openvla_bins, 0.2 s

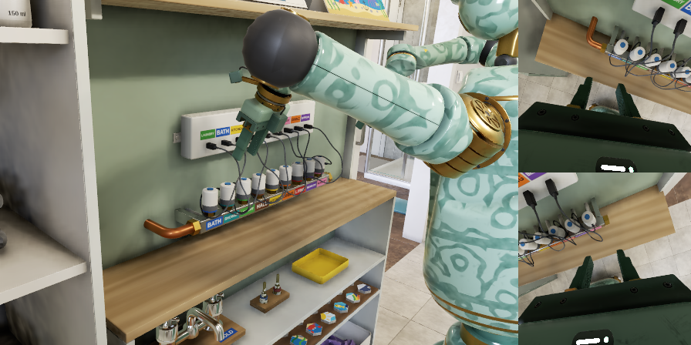R 318 -147 1298, -33 76 56, 75 -16 64, 44. L -28 -45 914, -40 78 49, 55 -22 80, 44. Base. Camera 515, 5 -95 -30

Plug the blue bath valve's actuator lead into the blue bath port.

129 128 129 128 128 128 101 127 128 127 128 127 126 101 128 128 128
